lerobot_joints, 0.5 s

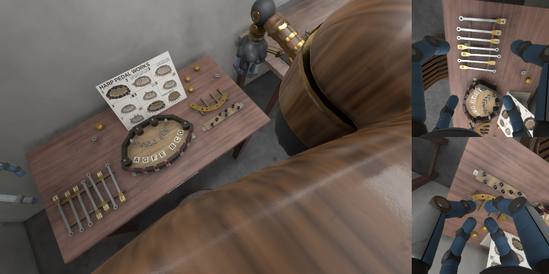R joints 96 51 -85 111 54 -106 -64, 493 -573 325, 0 -1 -100, 31 95 0, 28, tips 0 -24 179, 24 0 179, 0 24 179, -24 0 179. L joints 86 86 -103 125 -101 82 91, 495 446 403, 0 0 -100, 64 77 0, 140, tips 0 80 179, 80 0 179, 0 -80 179, -80 0 179. Torso joints 635. Base. Head -36 67. Camera 82 -34 1035, 32 -23 -92, -58 -81 0
{"right_j1.pos": 95.8, "right_j2.pos": 51.5, "right_j3.pos": -85.4, "right_j4.pos": 110.8, "right_j5.pos": 54.0, "right_j6.pos": -106.1, "right_j7.pos": -64.1, "right_grip.pos": 15, "right_thumb_x.pos": 0.0, "right_thumb_y.pos": -24.0, "right_thumb_z.pos": 178.7, "right_index_x.pos": 24.0, "right_index_y.pos": -0.2, "right_index_z.pos": 178.5, "right_middle_x.pos": 0.0, "right_middle_y.pos": 24.0, "right_middle_z.pos": 178.5, "right_ring_x.pos": -24.0, "right_ring_y.pos": -0.2, "right_ring_z.pos": 178.5, "left_j1.pos": 85.6, "left_j2.pos": 85.7, "left_j3.pos": -102.6, "left_j4.pos": 125.1, "left_j5.pos": -101.0, "left_j6.pos": 81.9, "left_j7.pos": 90.8, "left_grip.pos": 72, "left_thumb_x.pos": 0.0, "left_thumb_y.pos": 79.7, "left_thumb_z.pos": 179.2, "left_index_x.pos": 79.8, "left_index_y.pos": 0.0, "left_index_z.pos": 179.1, "left_middle_x.pos": 0.0, "left_middle_y.pos": -79.7, "left_middle_z.pos": 179.1, "left_ring_x.pos": -79.8, "left_ring_y.pos": 0.0, "left_ring_z.pos": 179.1, "t1.pos": 635.2, "forward.pos": 0.0, "left.pos": 0.0, "turn_left.pos": 0.0, "pan.pos": -35.8, "tilt.pos": 66.9}

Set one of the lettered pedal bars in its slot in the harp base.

{"right_j1.pos": 95.5, "right_j2.pos": 51.8, "right_j3.pos": -85.0, "right_j4.pos": 111.1, "right_j5.pos": 54.5, "right_j6.pos": -106.5, "right_j7.pos": -63.8, "right_grip.pos": 15, "right_thumb_x.pos": 0.0, "right_thumb_y.pos": -23.9, "right_thumb_z.pos": 178.7, "right_index_x.pos": 24.4, "right_index_y.pos": -0.4, "right_index_z.pos": 178.9, "right_middle_x.pos": 0.0, "right_middle_y.pos": 24.6, "right_middle_z.pos": 179.0, "right_ring_x.pos": -24.4, "right_ring_y.pos": -0.4, "right_ring_z.pos": 178.9, "left_j1.pos": 85.7, "left_j2.pos": 86.1, "left_j3.pos": -102.1, "left_j4.pos": 125.3, "left_j5.pos": -100.4, "left_j6.pos": 82.2, "left_j7.pos": 90.9, "left_grip.pos": 72, "left_thumb_x.pos": 0.0, "left_thumb_y.pos": 79.6, "left_thumb_z.pos": 179.2, "left_index_x.pos": 80.7, "left_index_y.pos": 0.0, "left_index_z.pos": 179.0, "left_middle_x.pos": 0.0, "left_middle_y.pos": -80.7, "left_middle_z.pos": 179.0, "left_ring_x.pos": -80.8, "left_ring_y.pos": 0.0, "left_ring_z.pos": 179.0, "t1.pos": 581.4, "forward.pos": 0.0, "left.pos": 0.0, "turn_left.pos": 0.0, "pan.pos": -35.8, "tilt.pos": 66.9}
